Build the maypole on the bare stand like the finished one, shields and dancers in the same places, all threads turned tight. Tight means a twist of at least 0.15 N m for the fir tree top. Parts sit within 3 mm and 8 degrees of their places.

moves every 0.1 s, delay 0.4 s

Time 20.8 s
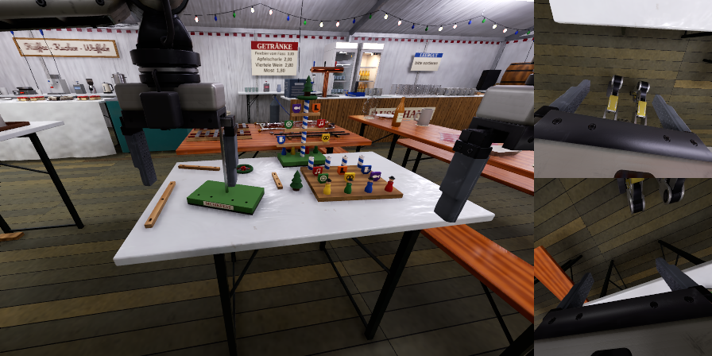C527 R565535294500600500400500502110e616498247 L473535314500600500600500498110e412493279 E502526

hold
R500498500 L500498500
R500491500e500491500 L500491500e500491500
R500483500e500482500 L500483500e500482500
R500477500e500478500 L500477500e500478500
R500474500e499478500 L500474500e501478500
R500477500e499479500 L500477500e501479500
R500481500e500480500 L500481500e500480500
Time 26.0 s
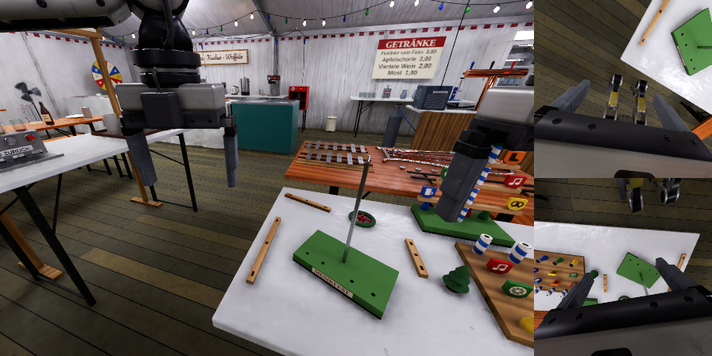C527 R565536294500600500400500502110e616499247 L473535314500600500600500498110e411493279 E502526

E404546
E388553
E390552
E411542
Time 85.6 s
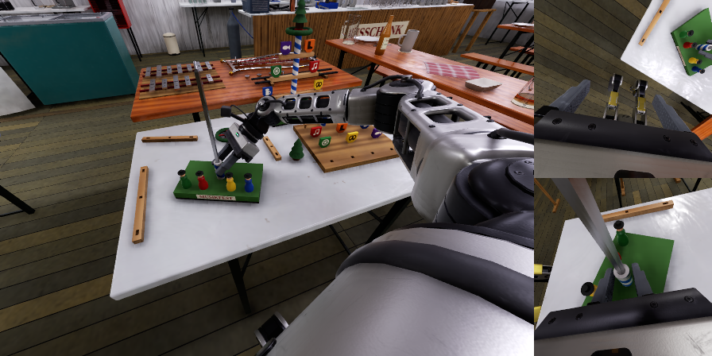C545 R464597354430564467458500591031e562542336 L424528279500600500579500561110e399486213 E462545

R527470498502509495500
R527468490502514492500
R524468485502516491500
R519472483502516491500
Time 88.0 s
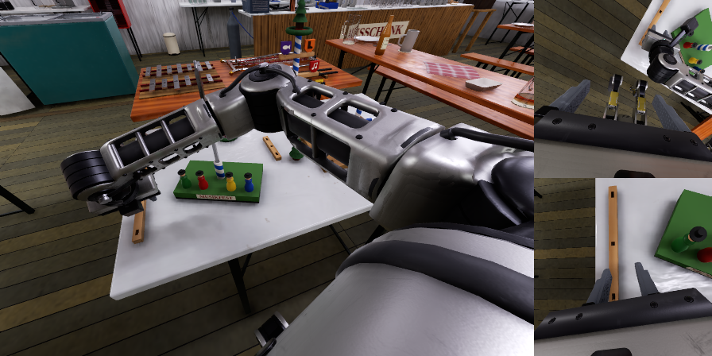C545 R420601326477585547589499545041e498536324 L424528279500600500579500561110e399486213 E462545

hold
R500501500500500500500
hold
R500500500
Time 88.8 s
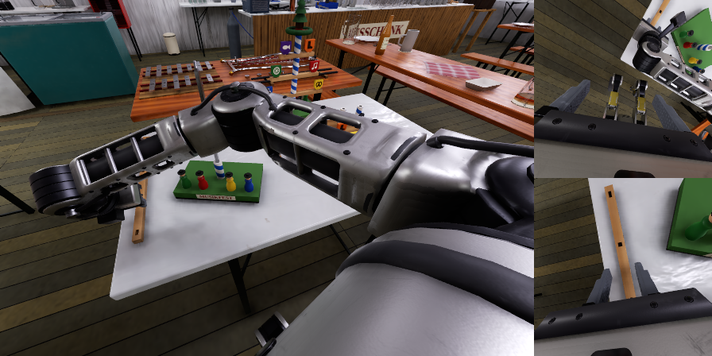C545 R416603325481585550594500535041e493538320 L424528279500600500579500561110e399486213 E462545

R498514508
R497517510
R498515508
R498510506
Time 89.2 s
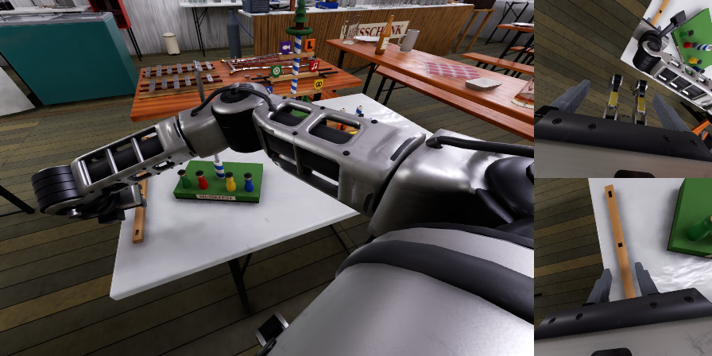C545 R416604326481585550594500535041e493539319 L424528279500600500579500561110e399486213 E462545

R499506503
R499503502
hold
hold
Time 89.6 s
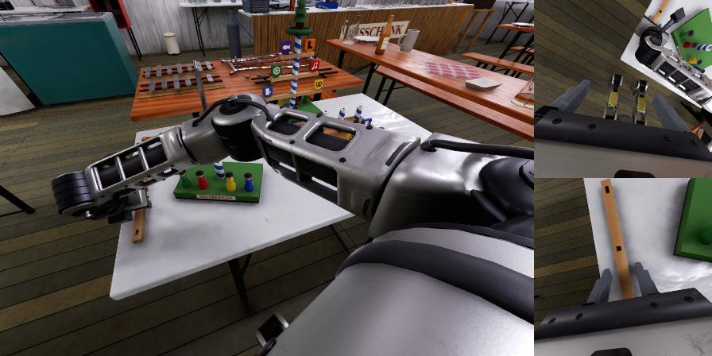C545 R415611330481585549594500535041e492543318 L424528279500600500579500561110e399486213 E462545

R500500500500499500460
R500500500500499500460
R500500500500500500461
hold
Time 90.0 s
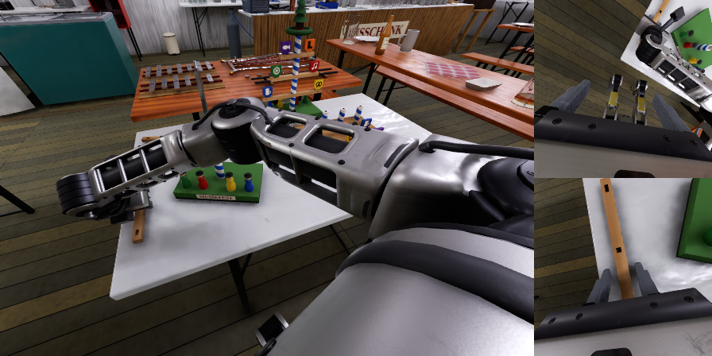C545 R414611330481585550594500535041e492544318 L424528279500600500579500561110e399486213 E462545

hold
hold
hold
hold
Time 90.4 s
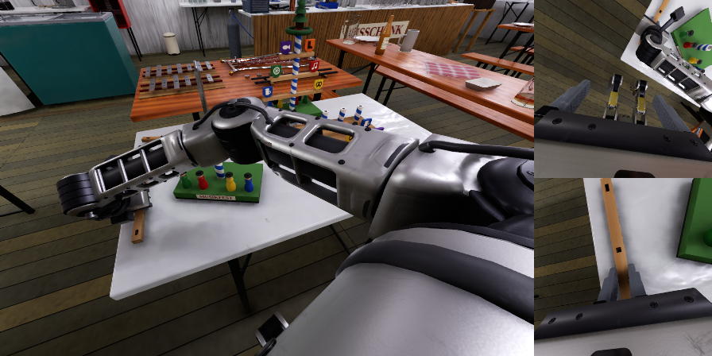C545 R414611330481585549593500536019e492544318 L424528279500600500579500561110e399486213 E462545

R500493500
R501485500
R504474501500499500500
R508466502500497500500
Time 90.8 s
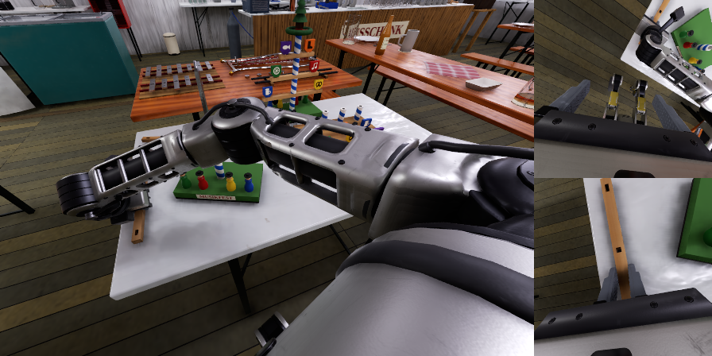C545 R414611330481585549593500536019e492544318 L424528279500600500579500561110e399486213 E462545

R517462504500493500500
R525462506500489499500
R530462507500486499500
R532462507500485500500
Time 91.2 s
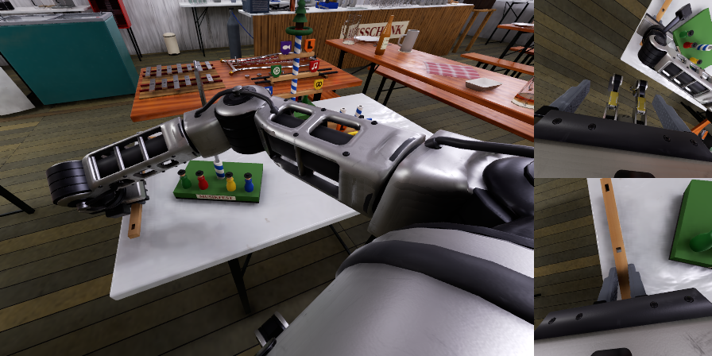C545 R416601331480585549593500538019e495537322 L424528279500600500579500561110e399486213 E462545

R532461507500486500500
R531460506500486499500e544477514
R530459504500486499500e544477510
R529459504500486500500e544482507
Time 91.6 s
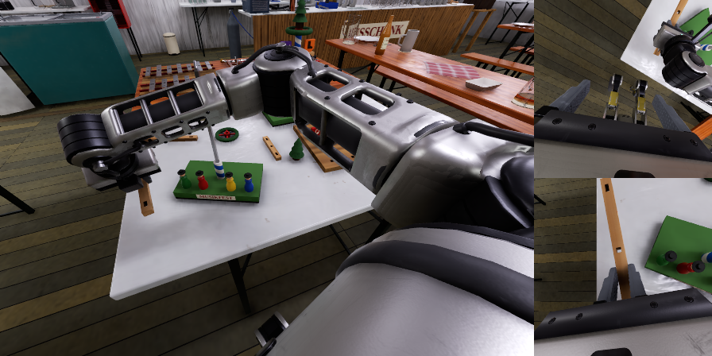C545 R429584334471585544583500555019e512527333 L424528279500600500579500561110e399486213 E462545

R529459503500486500500e543485504
R528458502500485500500e541487501
R527457501500485500500e538488498
R527457501500486500500
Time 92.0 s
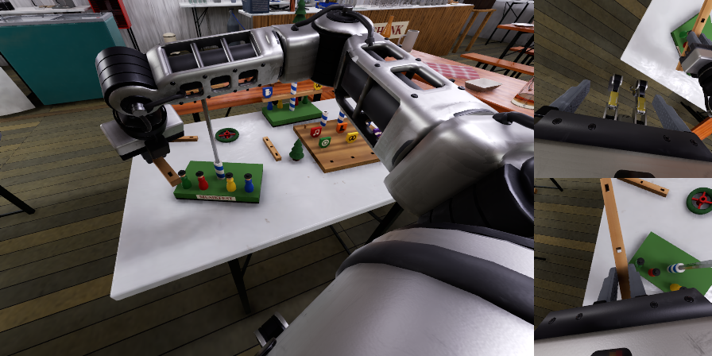C545 R442566336462585537569500572019e532518338 L424528279500600500579500561110e399486213 E462545

R527457504500485500500
R527459509500483500500
R527463515500481500500
R526467519500481499500
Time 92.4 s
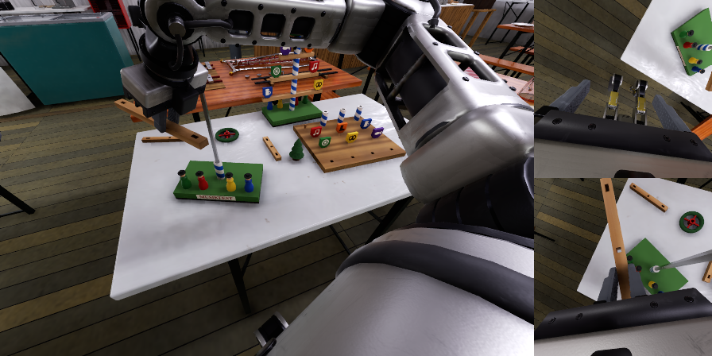C545 R455547336454584528551500586019e549513337 L424528279500600500579500561110e399486213 E462545

R522475521500483499500
R516483521500485500500
R511490517500489500500
R508494512501493500500
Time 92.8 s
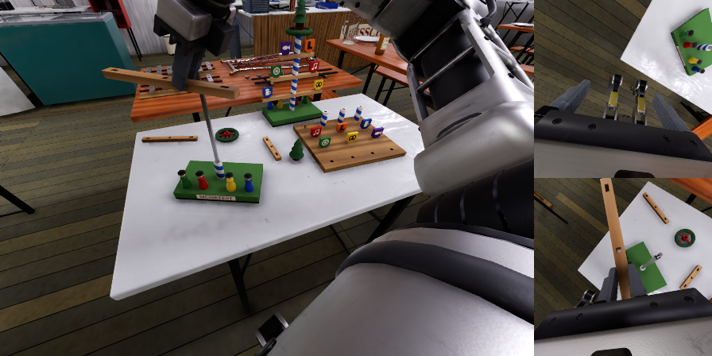C545 R467530342448585514526500597019e561513335 L424528279500600500579500561110e399486213 E462545

R504497507501496500500
R502499504
R500499502
hold
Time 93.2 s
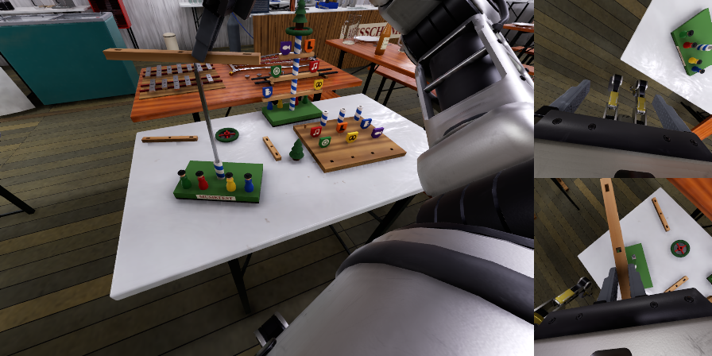C545 R472524349447584505509500600019e563514335 L424528279500600500579500561110e399486213 E462545

hold
hold
hold
R503501505500499499500
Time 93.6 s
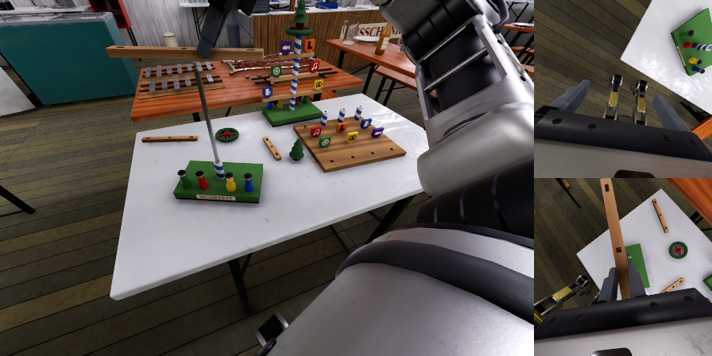C545 R473524351447585504507500600019e563514335 L424528279500600500579500561110e399486213 E462545

R505503510
R505507509499499499500
R503510506
R501512503
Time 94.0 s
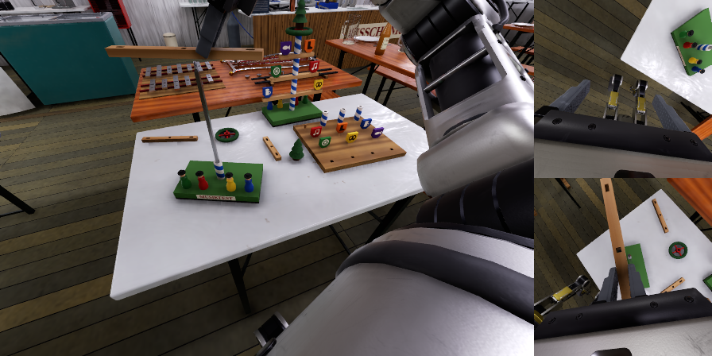C545 R473524352447585504507499600019e563514335 L424528279500600500579500561110e399486213 E462545

R500514500
R500516500
R500519500e507505499
R499531500e509510499
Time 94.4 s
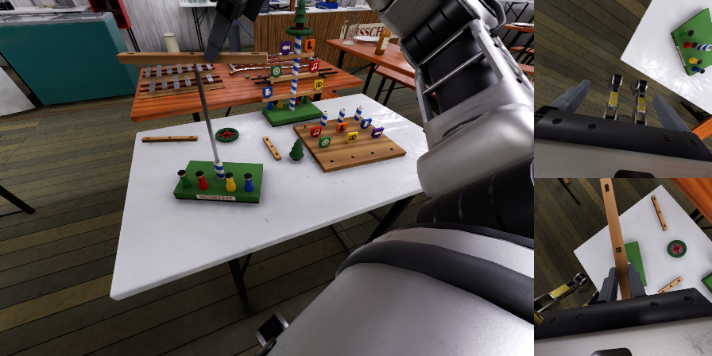C545 R475528354448585503506500600019e564516335 L424528279500600500579500561110e399486213 E462545

R499540500e510514499
R499547500e512516498
R499548500
R499549500
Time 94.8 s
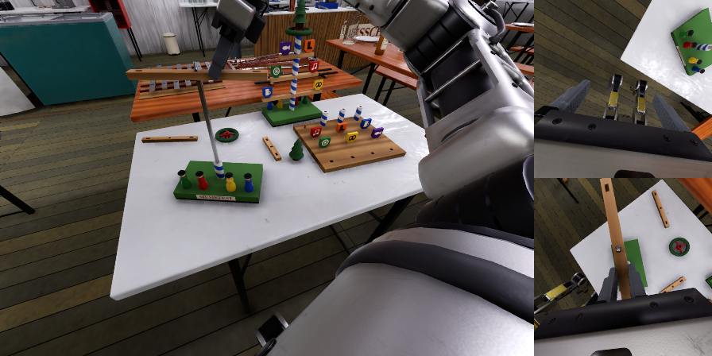C545 R475538354448585503506500600019e567519335 L424528279500600500579500561110e399486213 E462545

R499549500
R499549500
R499547500
R499543500
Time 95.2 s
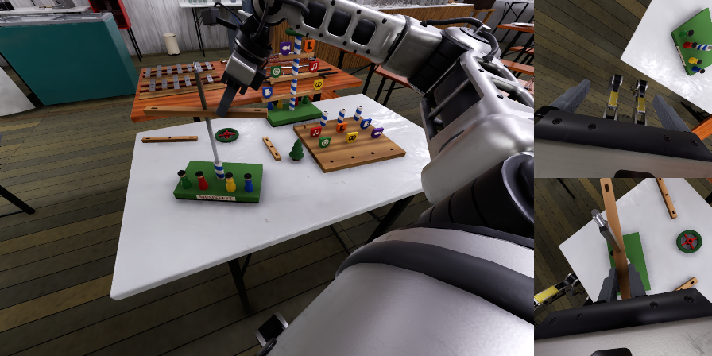C545 R475559354448585503506500600019e571527334 L424528279500600500579500561110e399486213 E462545

R499537500
R499528500
R499518500
R499510500
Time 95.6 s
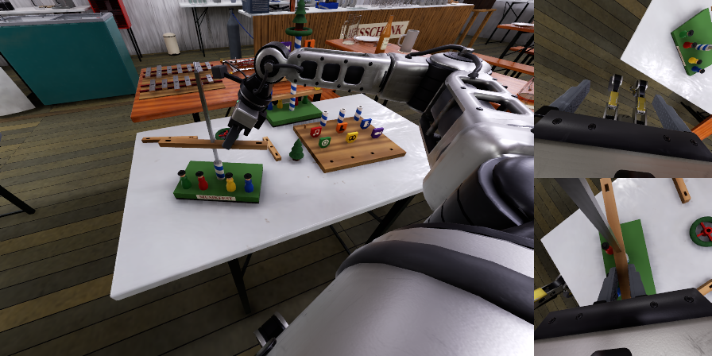C545 R475580354448585503506500600019e573533334 L424528279500600500579500561110e399486213 E462545

R499505500
hold
hold
R499501500500500499510
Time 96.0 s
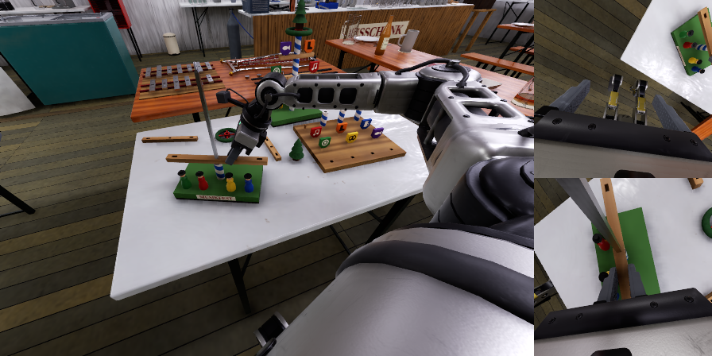C545 R475589354448585503506500600019e573536333 L424528279500600500579500561110e399486213 E462545

R500501500
R500500500
R501499500500500500500
hold
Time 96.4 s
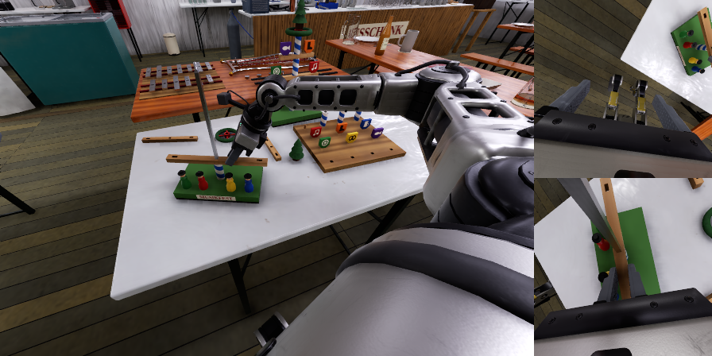C545 R475589354447585503506500600029e573536333 L424528279500600500579500561110e399486213 E462545

hold
hold
hold
R504494500
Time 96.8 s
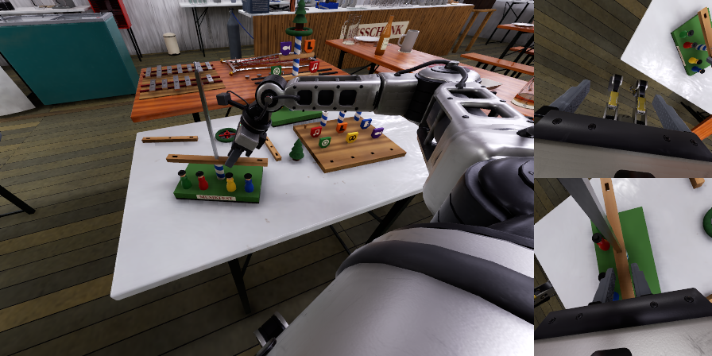C545 R475589354448585503506500600029e573536333 L424528279500600500579500561110e399486213 E462545

R508487500e508492497
R515481501500501500500
R522479503500503500533
R530486509500508500500
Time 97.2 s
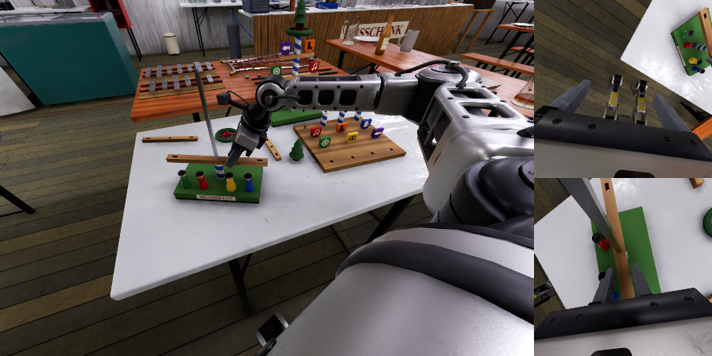C545 R476589354448585503506500600029e574536333 L424528279500600500579500561110e399486213 E462545

R536495515500512500500
R543500520500515501500
R548501523500517501500
R550502524500519500500
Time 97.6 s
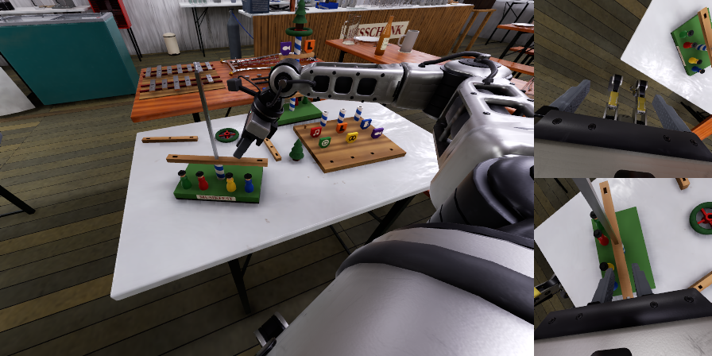C545 R485581356448585507512500599061e582533329 L424528279500600500579500561110e399486213 E462545

R550503523500519500500
R550504522500519501500
R551505522501519501500
R551506523501518501500
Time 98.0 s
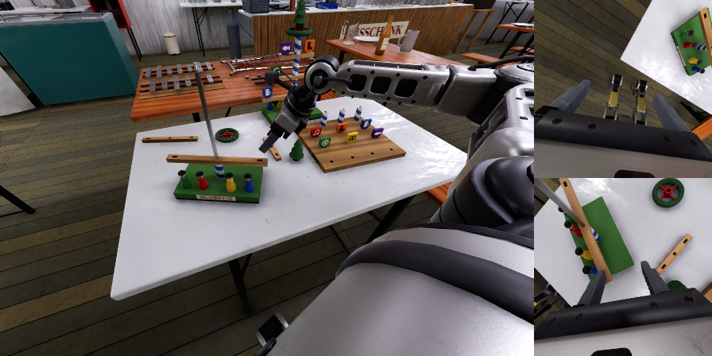C545 R506581366450585520537500593062e595532319 L424528279500600500579500561110e399486213 E462545

R551507522501518501500e514500481
R550509522501518500500e512501483
R549510523501518500500e509500487
R549511524501518500500e506500491
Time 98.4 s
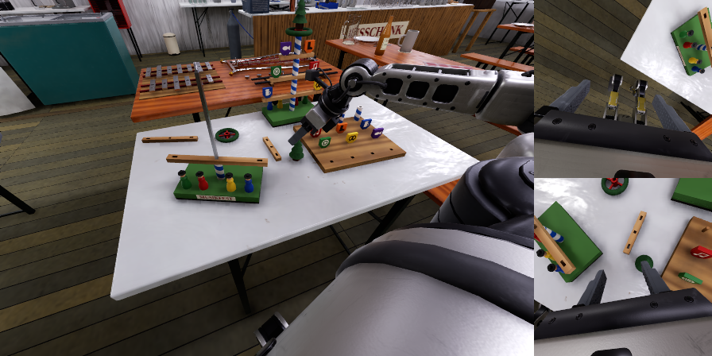C545 R528583376457584534562500578062e604531308 L424528279500600500579500561110e399486213 E462545

R549512523501517501500
R549513523501516501500
R547514523500516500500
R541513520500514500500
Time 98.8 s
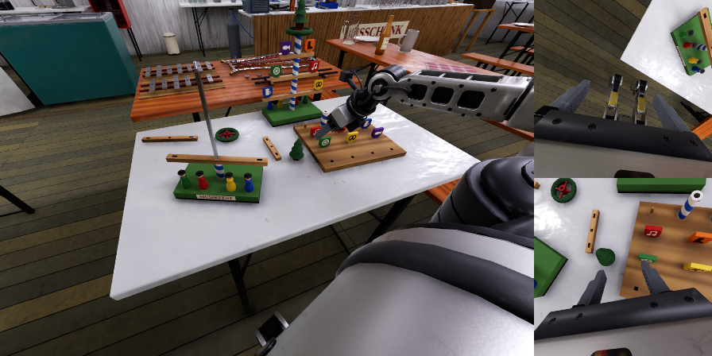C545 R551587386467583546581500558062e608531302 L424528279500600500579500561110e399486213 E462545

R534511517501511500500
R525508512501508499500
R516505508500506499500
R509503505500504500500
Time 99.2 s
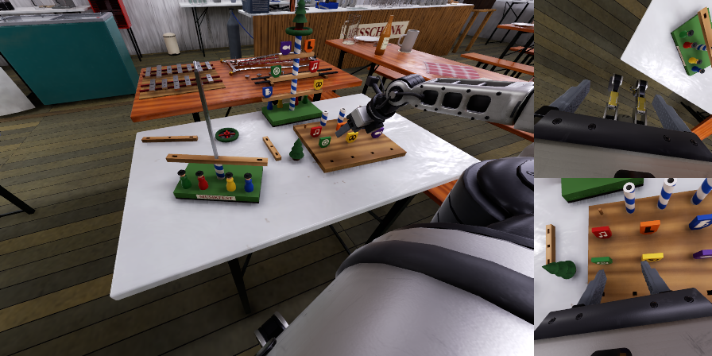C545 R571593396478582552593501538062e608530302 L424528279500600500579500561110e399486213 E462545

R504502502
R502500501
hold
hold
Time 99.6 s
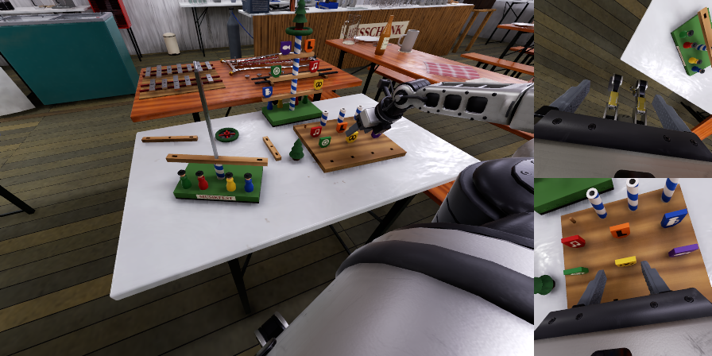C545 R579596400483582555596500529062e607530303 L424528279500600500579500561110e399486213 E462545

R499500500
hold
hold
hold
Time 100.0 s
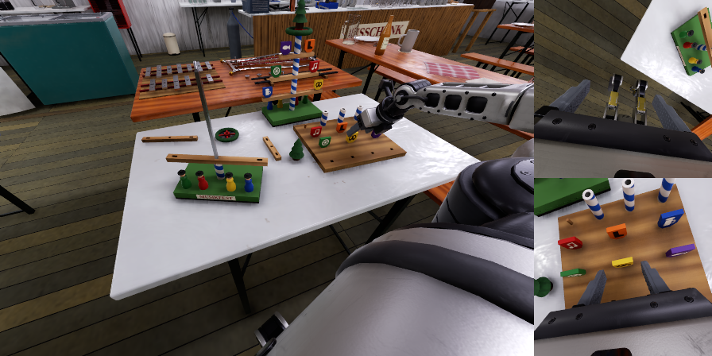C545 R580596400484582555596500528062e607530303 L424528279500600500579500561110e399486213 E462545

R499505503
R499510506
R498515509
R497517511500501500500
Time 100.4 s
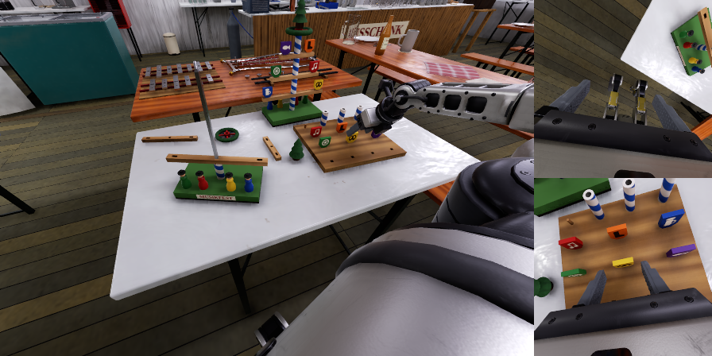C545 R580596400484582555596500528062e607530303 L424528279500600500579500561110e399486213 E462545

R497515510
R498511507
R499506504
R499503502
